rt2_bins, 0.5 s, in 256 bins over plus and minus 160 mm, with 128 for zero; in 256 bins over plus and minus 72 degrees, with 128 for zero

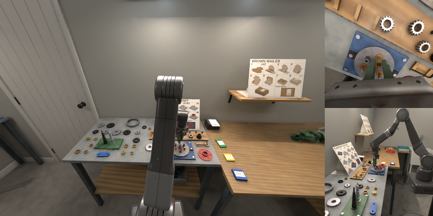R 525 -201 925, 0 0 -100, 42 -91 0, 19. Base. Camera -78 -9 1553, 87 -8 -48, -9 -100 0

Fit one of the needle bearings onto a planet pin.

0 128 128 118 128 128 128 231 128 128 128
